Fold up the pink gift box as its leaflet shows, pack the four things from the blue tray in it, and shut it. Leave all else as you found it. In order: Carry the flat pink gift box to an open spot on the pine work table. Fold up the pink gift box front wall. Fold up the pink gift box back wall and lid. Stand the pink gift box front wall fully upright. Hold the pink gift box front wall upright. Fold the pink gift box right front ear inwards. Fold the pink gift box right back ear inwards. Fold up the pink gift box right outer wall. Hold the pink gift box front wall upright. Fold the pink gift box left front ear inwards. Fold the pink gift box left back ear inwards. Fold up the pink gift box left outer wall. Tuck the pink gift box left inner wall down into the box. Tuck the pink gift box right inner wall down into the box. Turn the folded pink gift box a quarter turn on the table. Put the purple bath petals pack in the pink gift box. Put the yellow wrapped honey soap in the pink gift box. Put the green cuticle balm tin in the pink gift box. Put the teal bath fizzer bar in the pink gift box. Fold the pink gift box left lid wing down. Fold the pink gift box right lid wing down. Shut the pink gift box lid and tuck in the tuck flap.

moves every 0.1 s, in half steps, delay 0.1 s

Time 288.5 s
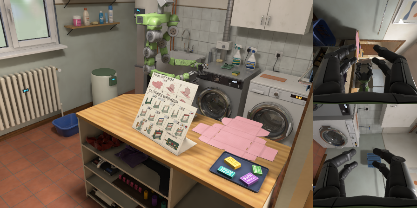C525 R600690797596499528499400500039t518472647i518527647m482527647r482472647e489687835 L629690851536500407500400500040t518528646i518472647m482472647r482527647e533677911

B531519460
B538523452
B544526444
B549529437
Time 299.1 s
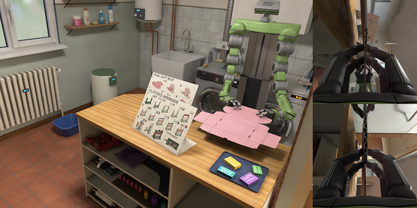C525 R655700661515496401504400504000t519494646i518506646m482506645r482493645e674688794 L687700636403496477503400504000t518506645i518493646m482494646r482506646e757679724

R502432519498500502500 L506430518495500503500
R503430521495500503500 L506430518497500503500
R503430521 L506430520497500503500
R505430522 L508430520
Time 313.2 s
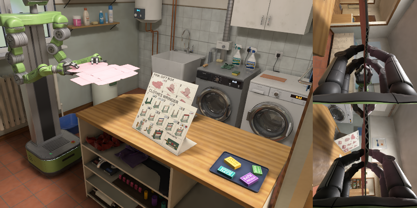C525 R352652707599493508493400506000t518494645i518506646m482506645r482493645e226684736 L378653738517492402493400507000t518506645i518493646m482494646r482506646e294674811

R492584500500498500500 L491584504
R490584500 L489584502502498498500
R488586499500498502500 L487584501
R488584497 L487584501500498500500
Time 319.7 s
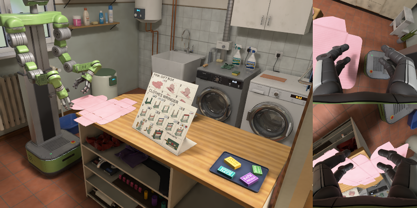C525 R345703657512595530451480585059t518461641i518537638m482537638r482463638e282660689 L339706737450572452421485560080t518548647i518453647m482452647r482548647e305677804

R516498475473462519500t500503495i500496493m500496493r500504493 L457506482499562461500t500502500i500497500m500498500r500502500e500476484
R514498476473462519500t500503496m500497495 L457506482498562463500t500507500i500493500m500493500r500506500
R513496478475464519500t500503496m500498497r500502497 L455508484496562464500t500501500i500498500m500498500r500501500e493480486
R507496487483476513500t500503496 L456508484496562464500t500506500i500494500m500494500r500506500e488478489
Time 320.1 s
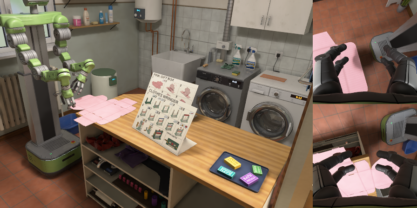C525 R348704651492599513431485571051t518465634i518533631m482533631r482467631e292652689 L331708733455585473454504589091t518553647i518447647m482447647r482553647e304673801

Rt500503501i500494498m500494498r500506498 L458508484496562464500t500501500i500499500m500499500r500502500e488482489
Rt500499502i500499500m500499500r500500501 L461504483498564465500t500506500i500494500m500494500r500507500e491490488
Rt500501499i500499500r500501500 L463504483497564467500t500501500i500499500m500498500r500502500e491490488
Ri500503501m500503501r500497501e500498500 L466504486497564469500t500506500i500494500m500494500r500506500e490486490
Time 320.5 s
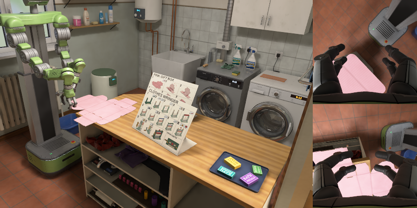C525 R348703650489599509429486569047t518467634i518530630m482530631r482469631e293650690 L323710730469594489501512599099t518558647i518443647m482443647r482558647e301670799

Rt500501497 L468504487499564469500t500501500i500498500m500498500r500501500e488488491
Rt500500499 L470502489499564469500t500506500i500493500m500493500r500506500e487492493
L470502487498562471500t500501500i500498500m500498500r500502500e487500493
L472504489498560473500t500506500i500494500m500494500r500507500e486504497
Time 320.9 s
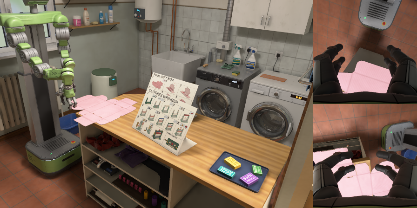C525 R348703650490599509429486569048t518468631i518532631m482532631r482468631e293650690 L318711728488599499547507588109t518562647i518437647m482437647r482562647e298668798

L474502490499556475500t500506500i500494500m500494500r500506500e488508499
L483500494500536484500
hold
hold
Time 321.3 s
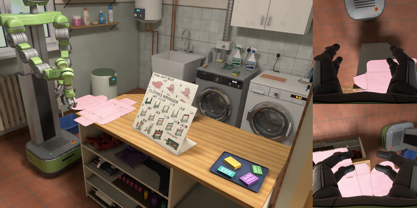C525 R348703650490599509429486569048t518468631i518532631m482532631r482468631e293651690 L314711726500600500569500572121t518568647i518431647m482431647r482568647e296669798

hold
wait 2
R497498503
hold
hold
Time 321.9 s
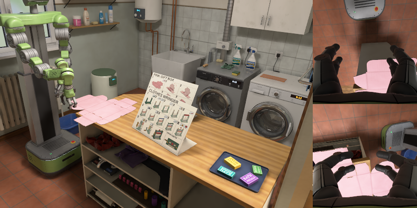C525 R348704650490599509429486569048t518468631i518532631m482532631r482468631e293651690 L315711726500600500569500572121t518569647i518431647m482431647r482568647e296669798

R499498504
hold
R497498503
B502501501
B509503502
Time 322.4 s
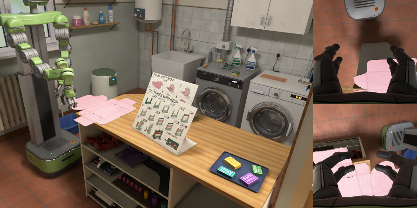C525 R348704651490599509429486569048t518468631i518532631m482532631r482468631e293651690 L315711726500600500569500572121t518569647i518431647m482431647r482568647e296669798

B518507505
B528511507
B536514510
B544517511
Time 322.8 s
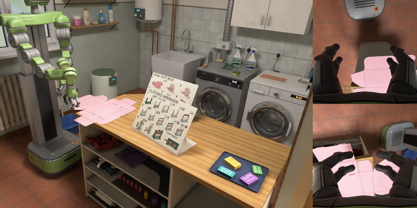C525 R358703650490599509428487568048t518468631i518532631m482532631r482468631e305651688 L323711725500600500568500573121t518569647i518431647m482431647r482568647e307669796

B549519513
B551521514
B552521514
B551520514
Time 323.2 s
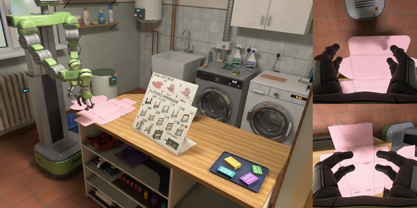C525 R382704649489599509426486565048t518468631i518532631m482532631r482468631e324651685 L345712722500600500565500576121t518569647i518431647m482431647r482568647e323669793

B548519513
B543517512
B537515510
B530511508
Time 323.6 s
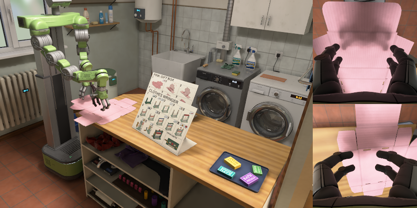C525 R411704649489599508423486562048t518468631i518532631m482532631r482468631e353651683 L370712721499600500562500578121t518569647i518431647m482431647r482568647e347669791

B521508506
B511504503
hold
hold
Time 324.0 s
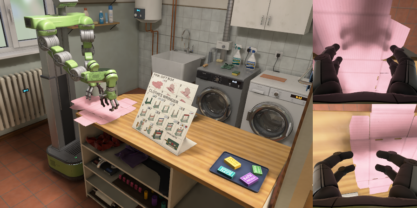C525 R421704649488599508422486561048t518468631i518532631m482532631r482468631e360652682 L379712721499600500561500579121t518569647i518431647m482431647r482568647e353669791

hold
hold
hold
hold
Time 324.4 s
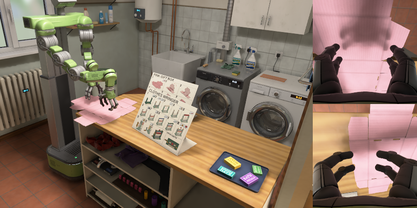C525 R419703649489599508422486561048t518468631i518532631m482532631r482468631e360651682 L378711721500600500561500579121t518569647i518431647m482431647r482568647e353669790

hold
hold
hold
R497488495502500500500 L496514501t500502500i500498500m500498500r500502500
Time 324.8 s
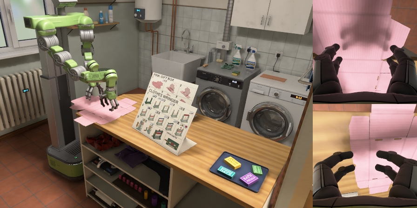C525 R420704649489599508422486561048t518468631i518532631m482532631r482468631e360651682 L379712720500600500561500579121t518569647i518431647m482431647r482568647e353669790

R501484488503500503500 L496530501500502500500t500503500i500497500r500503500
R505496489 L494538501t500504500i500496500m500496500r500504500
R503514495 L494536501t500502500i500498500m500498500
R502522498 L496534501t500502500i500498500m500498500r500502500
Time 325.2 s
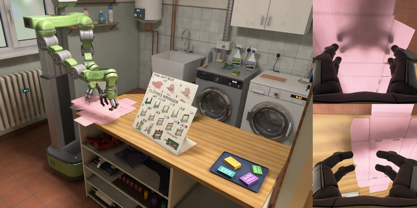C525 R420702647487599510422484561048t518468631i518532631m482532631r482467631e362647680 L378717720500600500562500579126t518572647i518428647m482428647r482572647e353672791

R502522498 L495532503498502500500
R500522502 L495528503
R495518505 L498524502
R490512508 L498516502
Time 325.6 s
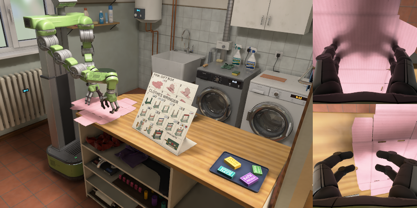C525 R421708646487599510422484561048t518468631i518532631m482532631r482467631e362647680 L377724720500600500563500578126t518574647i518426647m482426647r482574646e352675792

R487506511
R485504513
R484502515
R484502515 L500500502
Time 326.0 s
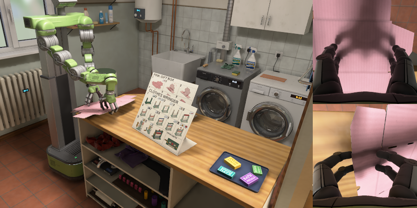C525 R419710648488599510422484561048t518468631i518532631m482532631r482467631e360651681 L377725720500600500563500578126t518574647i518426647m482426647r482575646e352675792

R485502513
hold
R495498503
Lr500498501
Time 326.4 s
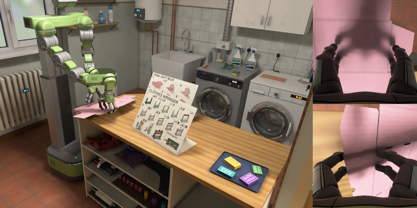C525 R417710650488599509422484561048t518468631i518532631m482532631r482467631e358655683 L377725720500600500563500578126t518574647i518426647m482426647r482575646e352675792

hold
hold
L498500502500500500500
R497500503 L498496502m500501500
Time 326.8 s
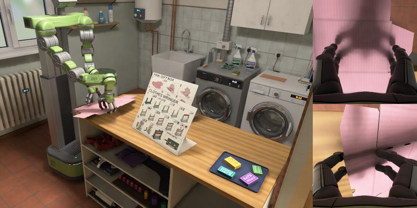C525 R417710650487599510422484561048t518468631i518532631m482532631r482467631e358655683 L377725720500600500563500578126t518574647i518426647m482426647r482574647e352675792

R500512502502500502500 L500478502r500498500
R500524502503500503500 L502458498
R500528500503500505500 L522450483m500499500r500501500
R500528500503500505500 L543456465
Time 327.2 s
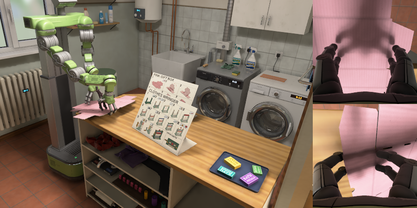C525 R417714650486598511423482561048t518468631i518532631m482532631r482467631e359652682 L378720720500600500563500578126t518574647i518426647m482427647r482572647e353673790

R502528500503500503500 L563470447r500501500
R500528500503500503500 L576486435
R498518500 L583492431
L583492431
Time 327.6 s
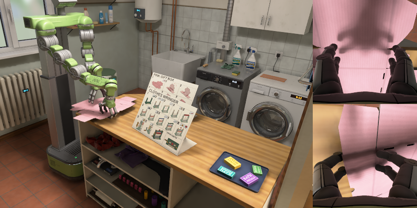C525 R417720650482597514423477560048t518468631i518532631m482532631r482467631e362647680 L392715708499600500563500578126t518574647i518426647m482426647r482574647e362668774

Re498500500 L583494433498498498500e555480420
L576498435
L555522455
L530544476
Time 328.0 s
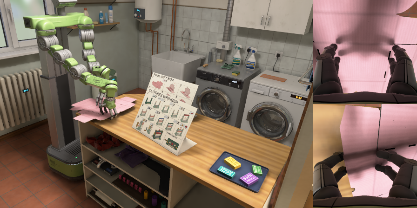C525 R417720649483598514423478560048t518468631i518532631m482532631r482467631e362647680 L407714696499600501562500579126t518574647i518426647m482426647r482574647e370664762

L510548494
L500534500
Rr500502499 L497522503
R497492503t500501499 Lm500501500
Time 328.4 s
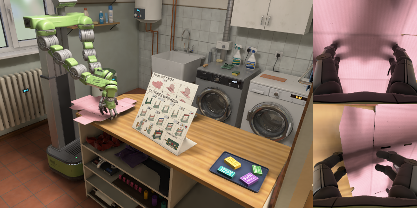C525 R417721650483597514423478560050t518466632i518532631m482532631r482465632e362647680 L411721692500600500562500579126t518574647i518426647m482426647r482575646e373665759

R492482508 L499516506
R486468515r500504498
R479462520t500503498 Lr500498501
R472464524500500500500t500504498r500505498
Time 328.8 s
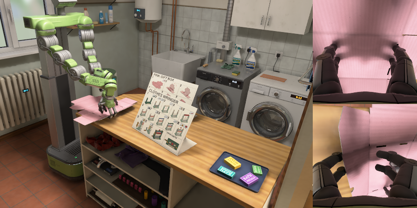C525 R415718651483597514423478560051t518465632i518532631m482532631r482465632e360651681 L411722692501600499562500579126t518574647i518426647m482425646r482575646e373665759

R469472528r500505498
R467478529t500504499r500505499 Lr500498501
R469486528r500505499 Li500501500r500497501
R470492526r500505499 Lm500502501
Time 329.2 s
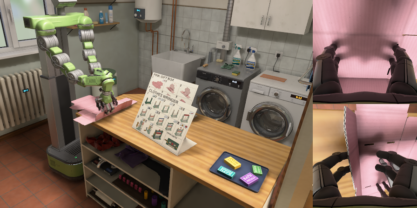C525 R409712656483598514423478560049t518467631i518532631m482532631r482466631e352662686 L411722692501600499562500578126t518574647i518425647m482425646r482575646e373665759

R470498526r500505499 Li500501500
R467504527
R472506524
Rr500505498 Lt500499500
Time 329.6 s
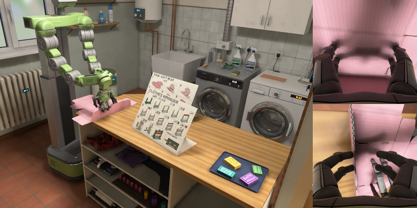C525 R403712661483598514423478560047t518469631i518532631m482532631r482467631e346663690 L411722692500600500562500578126t519575646i518425646m482425646r482573647e373665759

Li500502500m500503501
R499502504t501500500r500506499 Li500502501r500499500
Rt500499500
R492504508500502500500 L497508505497500495500i500502501
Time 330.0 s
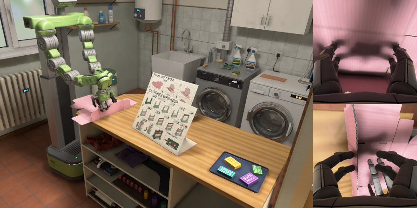C525 R402712662483598514423478561047t519470630i518532631m482532631r482467631e346663691 L411722692500600500562500578126t519575646i518425646m482426646r482574646e373665759

R478508517500506500500t500498501 L494506507489500485500t499498501
R466512523500510502500t500499501 L494504509483500478500i500503501m500503502
R459514526502510502500 L492502508479500475500m500501501r500500501
R464518523502508502500e467502517 L494502507483500478500t500498501i500504502m500499500r500501500e476526532
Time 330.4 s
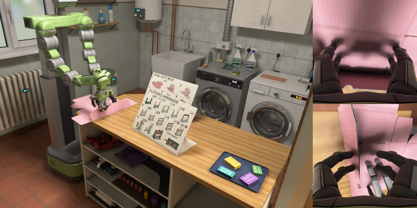C525 R398713665484598514427479565048t519468631i518532631m482532631r482468631e340665694 L411722692511599491562500578126t518574646i518425646m482428647r482573647e367671767

R473524520r500505499e474504515 L497504505489500487500e482524527
R488518509e490496508 Le493516513
R505498495r500503500e508482494 Lt500498501m500499499e497512503
R519484482e522468484 Li500504502e500506502
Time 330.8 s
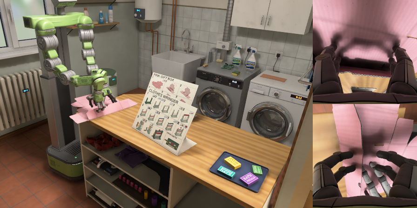C525 R393716667484598515428478566048t519468631i518532631m482532631r482470630e337663695 L410721692519597485562500578126t518574646i518426646m482427647r482574647e365674770

R524478477r500501501e529466480 Le500506502
R526482477r500500501e529468480 Le500506502
R526486477r500499501e529470480 Lt500497501
R526492477r500499501e529474480
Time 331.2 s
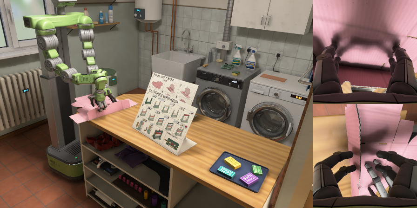C525 R398712663484597516429477566048t519468631i518532631m482532631r482471631e342658692 L410721692518597485562501578126t518575647i518426647m482426646r482574647e365674770

R523496479r500499501e525478481
R523502479r500499501e524484483
R526504477r500499500
R524508477501500494500t500498502i500501502m500502502r500497502 L499494504i500504501
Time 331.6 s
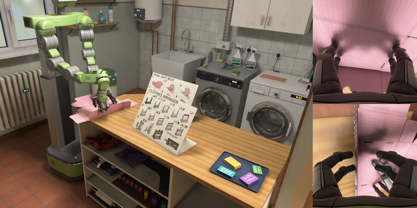C525 R404712658483597516428477566048t519468631i518532631m482532631r482469632e349653687 L410721692518597485562501578126t519574647i518426647m482426646r482574647e365675770

R519508482510498484500r500497501 L499464506
R509508490518496475500t500497503i500503504m500503504r500496503 L508442528494498507500i500502500
R498502498521494470500 L523440571485494521500t500501500i500498499
R493502503522494468500t500497504i500503505m500503505r500497505 L536454613478492532500t500502499i500497499
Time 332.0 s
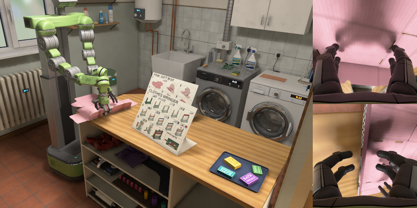C525 R408714654494597524425480563054t519465634i518535634m482535635r482465634e346655683 L412714696515597482561505579126t519572647i518429648m482426646r482574647e366674774

R495502505522496468500t500499503i500502503m500502503r500498503 L545464635473492539500i500497499
R497502505524496468500t500498503i500503504m500503504r500497504 L548472642470492542500
R497504503524494468500t500497503r500498503 L550476643472490543500
R498504500524494468500t500496504i500503504m500503504r500497504 L551476639472490543500
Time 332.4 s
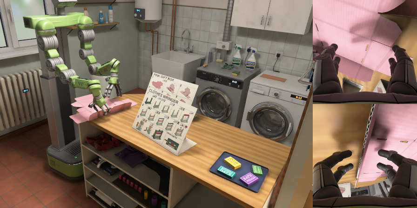C525 R407714655512592538419487558059t519463638i518538638m482538639r482462638e341658681 L419707719494594466553532579126t519574647i518426647m482426646r482574647e368675787

R496504499524496468500t500498503i500502503r500498503 L549476638472492543500
R494504501526496469500t500498503i500503504m500502504r500497504 L544480641472490541500
R495504503526494469500t500498503i500502503m500502503 L537490644471490538500
R495506503523494470500t500497504i500502504m500502504r500498504 L526508645471486537500
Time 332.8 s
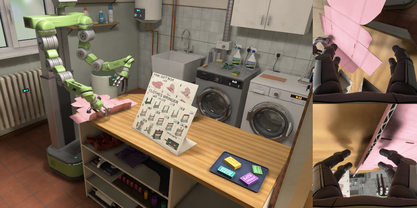C525 R407715656531577556415497552068t519459643i518543644m482542644r482457644e335661677 L429701750469577444531564570126t519574646i518426646m482426646r482574647e375666800

R498510502518496473500t500497503 L509534641471484530500
R498516502515498481500e496506489 L484564617472482524500e514460548
R498522502 L456594576471484518500e500492537
R496520501 L438612531470490514500
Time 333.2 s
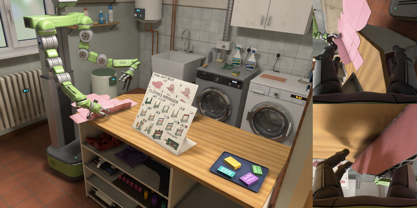C525 R408717656541564565413504550073t519456646i518544647m482544647r482456647e334662674 L431707773462558427511581558126t519574646i518426646m482426646r482574647e379659807

R496514501500500500500 L428622494471494512500
L427620471473496510500
L424622464473496508500
L432610466476496507500
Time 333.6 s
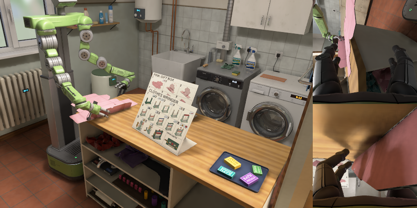C525 R408718656541562566414504550073t519455647i518544646m482544647r482456647e335663673 L417731774462536415500592539126t519574646i518426646m482426646r482574647e376669810

R496512501 L443588471482496506500
L454568475487496503500
L458562478489496504500
L452546460489496502500
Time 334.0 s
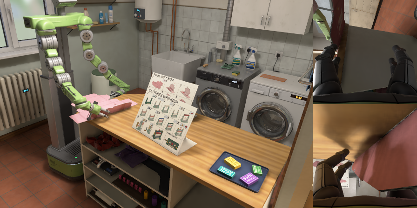C525 R408718656541562566414503551073t519455647i518545646m482544647r482456647e335662673 L404751768463519409494597523126t519574646i518426646m482426646r482574647e381680812

Ri500499501 L442522429490494498500
L435504407491494496500
L434488401491492494500
Ri500498502 L438482402491492494500
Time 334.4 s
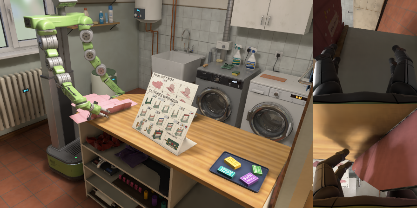C525 R408718656541562566414503551074t519455647i518545646m482544647r482456647e335662673 L393755753466513407495599515126t519574646i518426646m482426646r482574647e367684805

R493512503497498497500 L438482402491492494500
R495512503i500498501 L443482401491490494500
L441482400489490495500
L444484411491492496500e455498506
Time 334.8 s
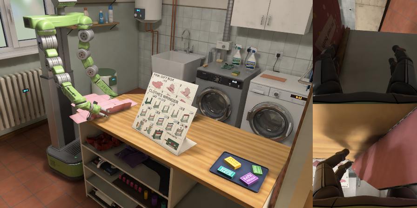C525 R408718656541562566414503550073t519455647i518544647m482544647r482456647e335662673 L381751732472509404499600510126t519574646i518426646m482426646r482574647e351686802

L453486428493492496500e472498508
L470490452e484498507
L484496478e493502503
hold
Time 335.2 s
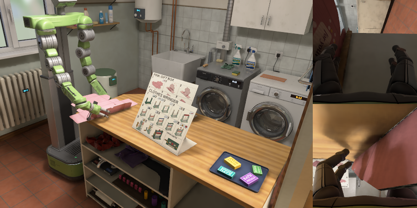C525 R408718656541562566414503550073t519455647i518544647m482544647r482456647e335662673 L373749720476506403501600506126t519574646i518426646m482426646r482574647e347685803

L500498500
hold
L502488509500506502500
L507472522501516506500
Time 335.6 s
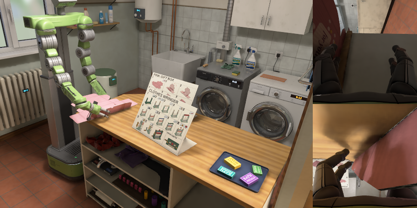C525 R408718656541562566414503550073t519455647i518544647m482544647r482456647e335662673 L373749719476506403501600506126t519574646i518426646m482426646r482574647e347685804

L506456520508516518500
L496446501515508532500
L487440485519500541500
L487440477521496544500
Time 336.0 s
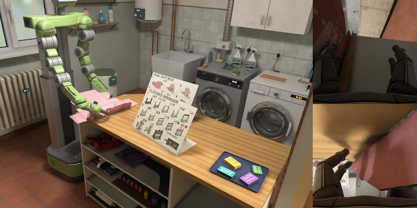C525 R408718656541562566414503550073t519455647i518545647m482544647r482456647e335662673 L373741722467507406489599511126t519574646i518427647m482427647r482574647e344683805

L490444473523496544500m500497499
Re494512507 L494450474523494544500i500497499e484472515
L495456476525494543500i500495498
L497460479525492543500i500494498
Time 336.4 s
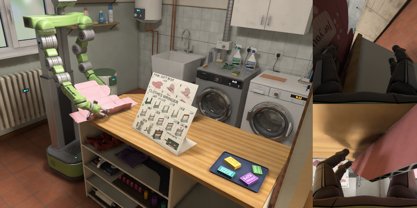C525 R408717656541562566414503550072t519455647i518544646m482544647r482456647e335662672 L371729717468513406456585528126t519574646i518430648m482426647r482574647e337677810

L498464481525492543500i500493497
L498464481525490543500i500491497m500500501
L501466476528490541500
L506466473528490539500i500490496m500501500
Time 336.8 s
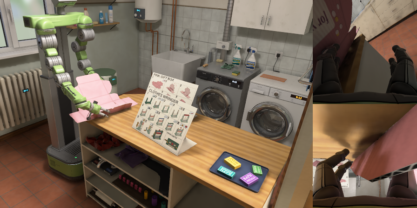C525 R408717656541562566414503550072t519455647i518544646m482544647r482456647e335662672 L370722714468520407434566537126t519574646i518430648m482425646r482574647e336673812

L511466470530488538500i500491496m500501500
Ri500500501 L513466468533486536500
L516466465534486532500
L519468461536486531500
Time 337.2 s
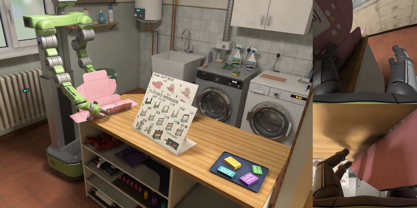C525 R408718656541562566414503550071t519455647i518543647m482544647r482456647e335662673 L372715708469533411415533541126t519574646i518425646m482426647r482574647e338668812

Ri500501501 L524472456537484529500
L532476450535484524500i500496498
Ri500502501 L534490450529486519500
L531504454518492510500i500502501
